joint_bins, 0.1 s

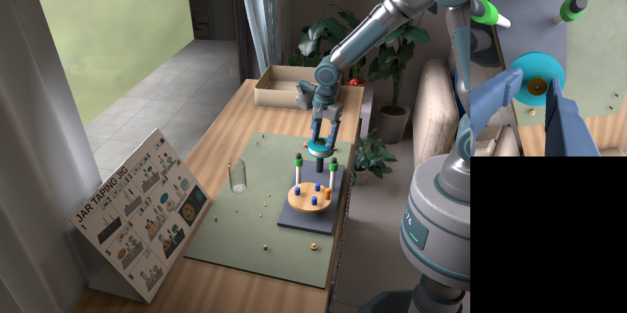R joints 32 15 123 -3 34 102, 414 -246 153, 9 -9 -99, 74 -66 13, 39. Torso joints 228. Base. Camera 677 841 856, 1 -82 -57, -100 4 -8

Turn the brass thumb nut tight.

130 128 128 139 129 75 110 128 128 128 128
